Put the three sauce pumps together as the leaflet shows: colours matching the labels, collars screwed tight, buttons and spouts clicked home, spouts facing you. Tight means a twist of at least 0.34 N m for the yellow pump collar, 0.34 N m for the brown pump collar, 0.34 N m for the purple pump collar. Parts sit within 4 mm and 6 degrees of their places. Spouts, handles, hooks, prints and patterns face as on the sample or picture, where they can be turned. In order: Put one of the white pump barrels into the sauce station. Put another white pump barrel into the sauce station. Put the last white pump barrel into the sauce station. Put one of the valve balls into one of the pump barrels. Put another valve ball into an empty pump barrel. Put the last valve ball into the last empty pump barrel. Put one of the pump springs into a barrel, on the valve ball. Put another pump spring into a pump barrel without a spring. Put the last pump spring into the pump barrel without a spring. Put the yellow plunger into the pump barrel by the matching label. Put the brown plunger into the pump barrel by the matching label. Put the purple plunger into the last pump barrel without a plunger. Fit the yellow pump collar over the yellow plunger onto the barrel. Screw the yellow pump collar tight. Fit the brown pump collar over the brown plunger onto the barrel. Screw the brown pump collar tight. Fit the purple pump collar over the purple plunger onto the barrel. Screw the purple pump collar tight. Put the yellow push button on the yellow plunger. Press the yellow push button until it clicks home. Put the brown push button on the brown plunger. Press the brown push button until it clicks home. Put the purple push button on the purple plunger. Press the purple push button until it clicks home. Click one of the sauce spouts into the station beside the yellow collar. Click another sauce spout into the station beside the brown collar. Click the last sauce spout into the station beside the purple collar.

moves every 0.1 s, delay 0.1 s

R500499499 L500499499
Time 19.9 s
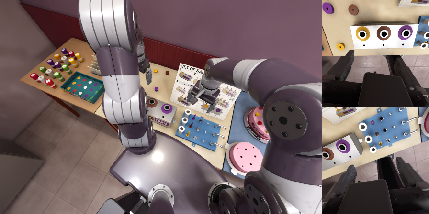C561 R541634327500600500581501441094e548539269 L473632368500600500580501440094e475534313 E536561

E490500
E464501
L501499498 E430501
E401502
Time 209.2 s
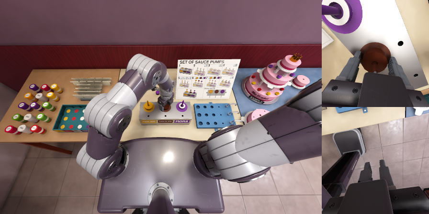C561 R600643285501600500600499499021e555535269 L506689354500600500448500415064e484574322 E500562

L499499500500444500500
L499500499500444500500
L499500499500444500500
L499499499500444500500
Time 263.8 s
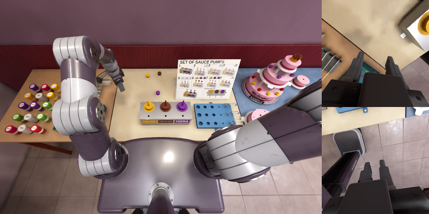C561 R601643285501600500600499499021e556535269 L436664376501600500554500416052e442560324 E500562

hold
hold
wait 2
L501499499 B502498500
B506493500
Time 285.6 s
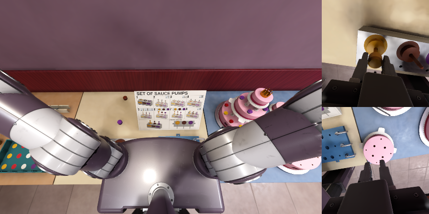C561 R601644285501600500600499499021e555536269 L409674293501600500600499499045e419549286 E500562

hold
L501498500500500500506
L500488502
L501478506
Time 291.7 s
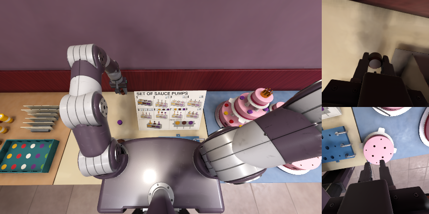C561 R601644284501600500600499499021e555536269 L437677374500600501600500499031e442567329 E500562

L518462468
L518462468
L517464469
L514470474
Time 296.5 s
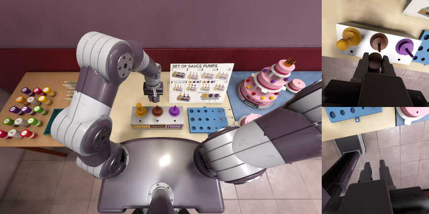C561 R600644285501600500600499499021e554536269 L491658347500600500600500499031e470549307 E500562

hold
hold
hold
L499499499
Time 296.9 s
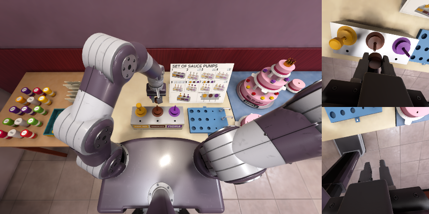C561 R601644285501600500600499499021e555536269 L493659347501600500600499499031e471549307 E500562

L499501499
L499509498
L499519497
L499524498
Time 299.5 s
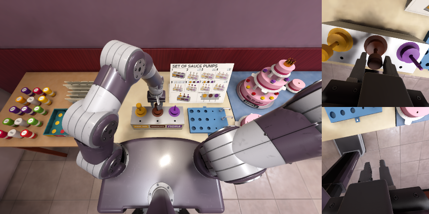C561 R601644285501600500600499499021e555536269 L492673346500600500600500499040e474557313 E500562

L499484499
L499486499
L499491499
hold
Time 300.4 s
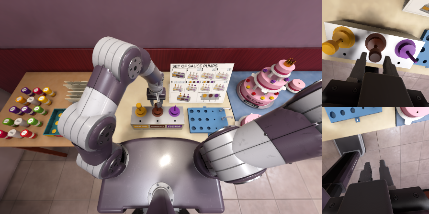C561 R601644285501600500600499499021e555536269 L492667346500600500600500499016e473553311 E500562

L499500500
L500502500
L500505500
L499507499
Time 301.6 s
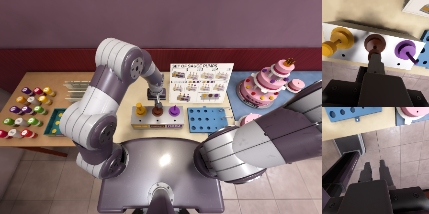C561 R600644285501600500600499499021e555536270 L493669347501600501600499499000e473555313 E500562

L498499499
L498496499500500500540
hold
hold
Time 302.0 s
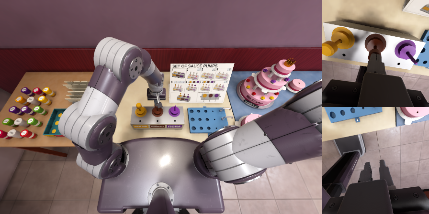C561 R601644285501600500600499499021e555536269 L493668346500600500600500499031e473554311 E500562

L499498499
L499500499
L499506500
L499512499
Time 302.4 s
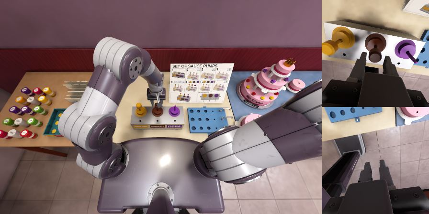C561 R601644285501600500600499499021e555536269 L493669347500600500600500499040e473555312 E500562

L499513499
L499511499
L499506500
hold
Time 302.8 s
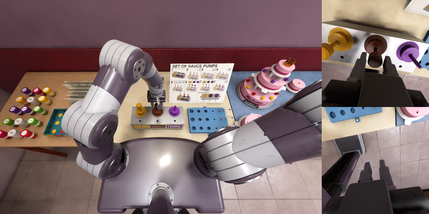C561 R600644285501600500600499499021e555536269 L492673346500600500600500499040e474558314 E500562

hold
L499500499500500500481
hold
hold
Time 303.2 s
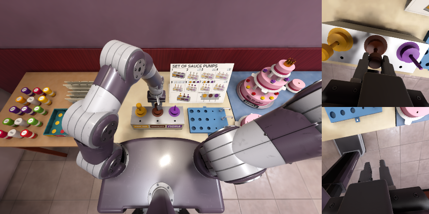C561 R601644285501600500600499499021e555536269 L492673347500600500600500499031e474558314 E500562

hold
L499499499
L499494499
L499490500
L499492500
L499496499
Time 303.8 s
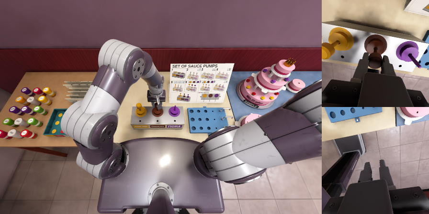C561 R601644285501600500600499499021e555536269 L492671346500600500600500499031e474556313 E500562

hold
hold
L499500499
L499503499
L499506499
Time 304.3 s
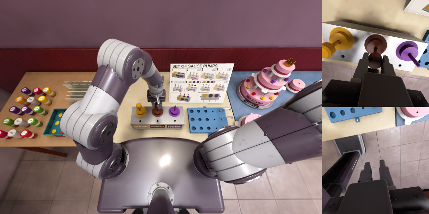C561 R601644285501600500600499499021e555536269 L492671346500600500600500499031e474556313 E500562

L499507500500500500514
hold
hold
hold
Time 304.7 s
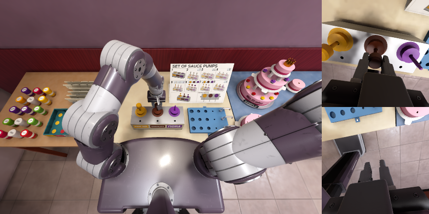C561 R600644285501600500600499499021e555536269 L492673347500600500600500499031e474558314 E500562

hold
hold
hold
hold
L499498499500500500506
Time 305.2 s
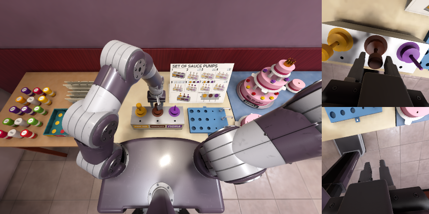C561 R601644285501600500600499499021e555536269 L492673347500600500600500499045e474558314 E500562

L499488500
L498478503
L495478514
L492486526
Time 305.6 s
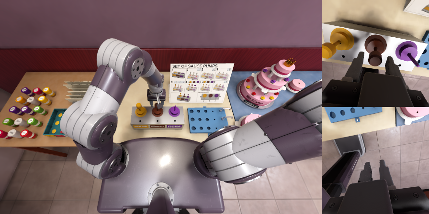C561 R600644285501600500600499499021e555536269 L492668348500600500600500499051e472554312 E500562

L489501537
L487513543
L486522545
L487526544
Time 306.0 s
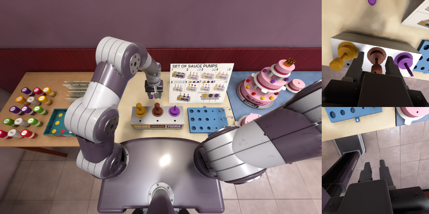C561 R601644285501600500600499499021e555536269 L488669364500600499600500499051e470563323 E500562

L487529541
L488532538
L489537534
L491541529
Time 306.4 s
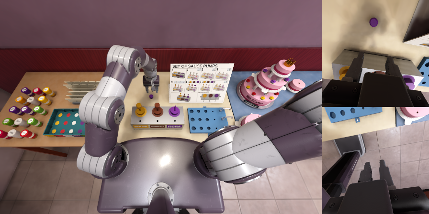C561 R601644285501600500600499499021e555536269 L483682381500600499600500499051e468580335 E500562

L493545523
L495546516
L497539508
L498529503
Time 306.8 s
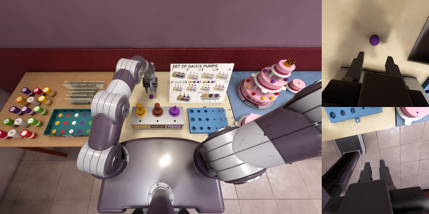C562 R601644284501600500600499499021e555536268 L481700390500600499600500499051e468599340 E500562

L499516500
hold
hold
hold
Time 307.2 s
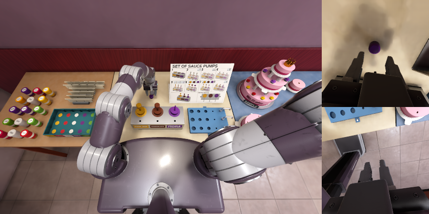C561 R601644284501600500600499499021e555536268 L481706390500600500600500499051e468602341 E500562

L497509503
L496518506
L496524505
L498524502
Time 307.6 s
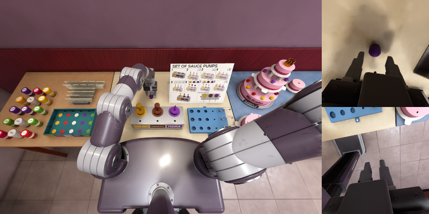C561 R601644285501600500600499499021e555536269 L480711392500600500600500499051e467610342 E500562

L499520500
L500514499
L500506499
hold
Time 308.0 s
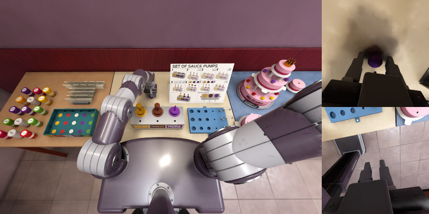C562 R601644284501600500600499499021e555536268 L480719393500600500600500499051e467617342 E500562

hold
hold
L499499499500500499470
hold
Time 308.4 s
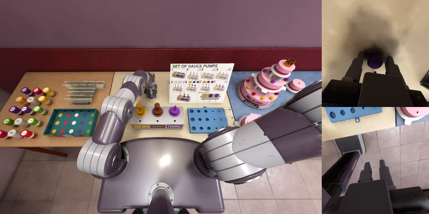C561 R601644284501600500600499499021e555536268 L480719393500600500600500499033e467617342 E500562

hold
hold
L500497499
L502487497
L505476494
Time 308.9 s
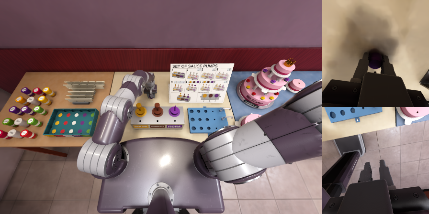C562 R601644284501600500600499499021e555536268 L480719392501600500600499499031e467614342 E500562

L511466486
L517460479
L521459474
L523461471
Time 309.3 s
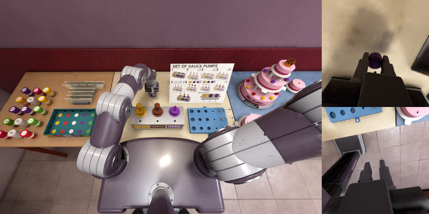C562 R601644284501600500600499499021e555536268 L486704386501600501600499499031e471596338 E500562

L524462470
L525462470
L525463470
L526464469
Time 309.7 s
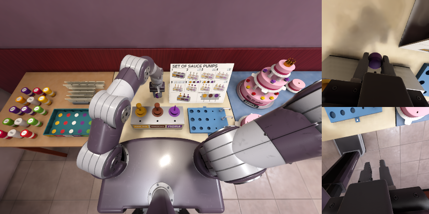C561 R601644285501600500600499499021e555536269 L496689374501600501600499499031e477579330 E500562

L526464469
L526464469
L526464469
L526465468
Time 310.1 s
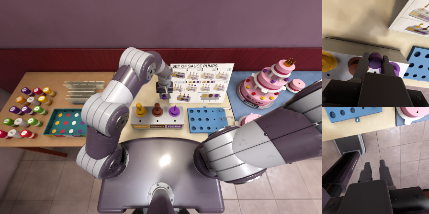C561 R600644285501600500600499499021e555536269 L507674362501600501600499499031e482565319 E500562

L526466469
L525468470
L520476475
L514486482
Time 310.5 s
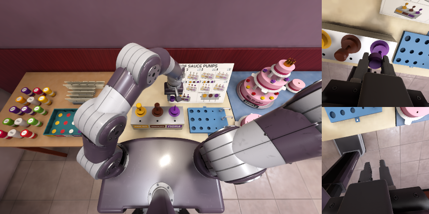C561 R600644285501600500600499499021e555536269 L517661349501600501600499499031e484556309 E500562

L507494490499500500500
hold
hold
hold
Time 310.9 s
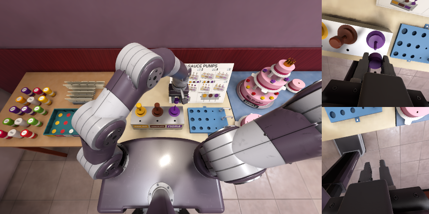C561 R600644285501600500600499499021e554536269 L520658346500600500600500499031e485556307 E500562

L499507500
L499515500
L499519499
L499520499
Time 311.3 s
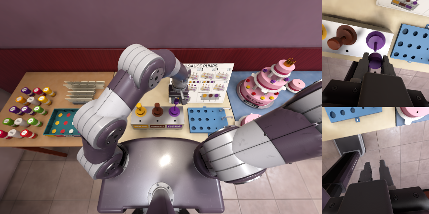C561 R600644285501600500600499499021e555536269 L520663346500600500600500499031e487559309 E500562

L498518499
L498514500
L499510500
L499508499
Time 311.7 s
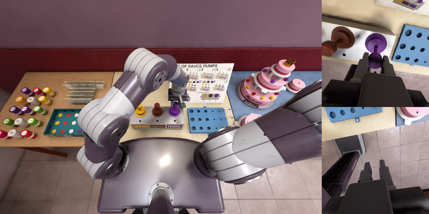C561 R600644285501600500600499499021e554536269 L520670346500600500600500499031e488562311 E500562

hold
hold
hold
L500501500
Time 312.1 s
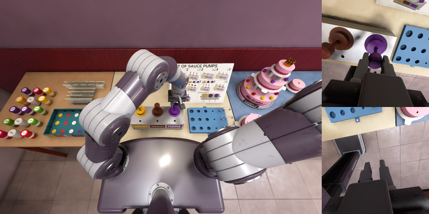C561 R600644285501600500600499499021e554536269 L520672346501600500600499499031e488563311 E500562

L500502501
L500502500
hold
hold
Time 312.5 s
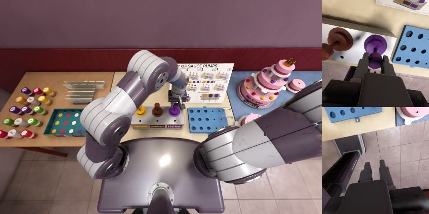C561 R600644285501600500600499499021e555536269 L520673346501600500600499499031e489564312 E500562

hold
L499501500
L499503500500500500510
L499502500500500500509
L499499499
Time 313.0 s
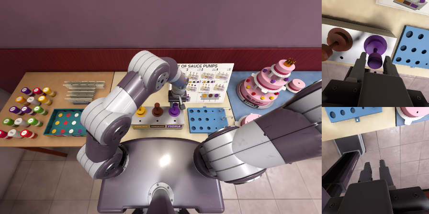C561 R600644285501600500600499499021e555536269 L520674346500600500600500499041e489565312 E500562

L499492499
L499486499
L499484499
L499485499
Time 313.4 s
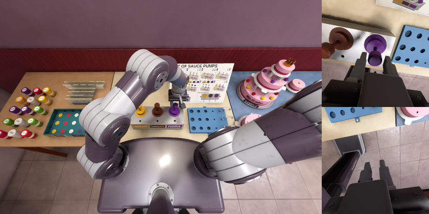C561 R600644285501600500600499499021e555536269 L520669346501600500600499499040e488562311 E500562

L499491499
hold
hold
L499499500500500500460
hold
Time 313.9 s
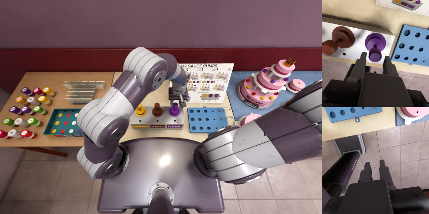C561 R600644285501600500600499499021e555536269 L520667346500600500600500499040e487560310 E500562

hold
hold
L499500499
L499503499
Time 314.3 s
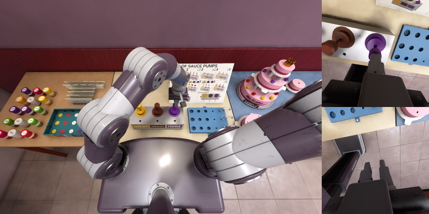C561 R600644285501600500600499499021e555536269 L520667346500600500600500499000e487560310 E500562

L499507499
L499508499
L499507500
L499510500
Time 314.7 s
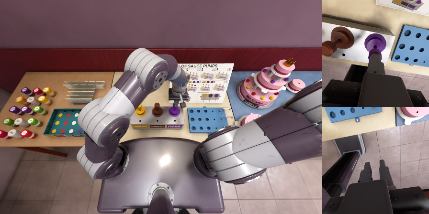C561 R600644285501600500600499499021e555536269 L521669346500600500600500499000e488562311 E500562

L498512500
L498513500
hold
hold
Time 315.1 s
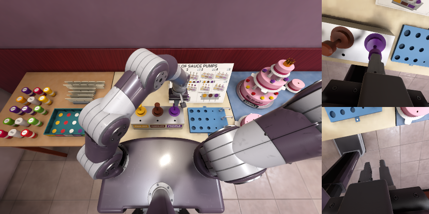C561 R601644285501600501600499499021e555536270 L521669347501600500600499499000e489562312 E500562

L498508500
L498503500
L498499500
L499496500500500500540
L499496500
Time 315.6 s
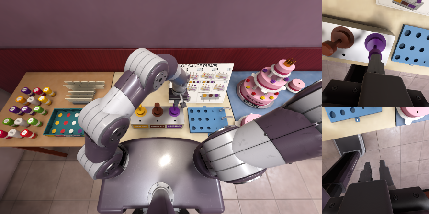C561 R600644285501600500600499499021e554536269 L520668346500600499600500499000e488561310 E500562

hold
hold
hold
L499505500
